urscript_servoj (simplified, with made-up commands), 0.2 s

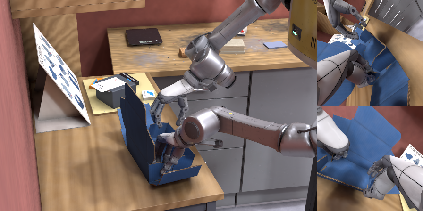R joints 43 22 -65 113 5 -100 82, 581 -3 98, 10 -1 -99, 99 -8 10, 46, tips 14 20 134, 25 82 135, 7 82 135, -12 82 131. L joints 42 50 -60 105 58 -41 -33, 652 156 38, 41 4 -91, -10 100 0, 0, tips 17 -43 133, 24 -57 136, 6 -56 134, -11 -54 131. Torso joints 862. Base. Camera 985 1333 911, -23 -85 -47, -96 27 -1
right: servoj([0.7435, 0.3782, -1.1328, 1.9670, 0.0895, -1.7408, 1.4235])
right: rq_move(142)
right: set_thumb([0.014, 0.020, 0.134])
right: set_index([0.025, 0.082, 0.135])
right: set_middle([0.007, 0.082, 0.135])
right: set_ring([-0.012, 0.082, 0.131])
left: servoj([0.7255, 0.8773, -1.0417, 1.8361, 1.0114, -0.7095, -0.5705])
left: rq_move(255)
left: set_thumb([0.017, -0.043, 0.133])
left: set_index([0.024, -0.057, 0.136])
left: set_middle([0.006, -0.056, 0.134])
left: set_ring([-0.011, -0.054, 0.131])
set_torso([0.862])
set_base([0.000, 0.000, 0.0000])

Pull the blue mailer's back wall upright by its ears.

right: servoj([0.7432, 0.3597, -1.1276, 1.9462, 0.0709, -1.7694, 1.4525])
right: rq_move(127)
right: set_thumb([0.013, 0.017, 0.134])
right: set_index([0.025, 0.084, 0.135])
right: set_middle([0.007, 0.085, 0.135])
right: set_ring([-0.012, 0.085, 0.131])
left: servoj([0.7255, 0.8753, -1.0438, 1.8302, 1.0160, -0.7086, -0.5737])
left: set_thumb([0.015, -0.068, 0.121])
left: set_index([0.021, -0.038, 0.127])
left: set_middle([0.006, -0.050, 0.131])
left: set_ring([-0.011, -0.051, 0.129])
set_base([0.000, 0.000, 0.0003])
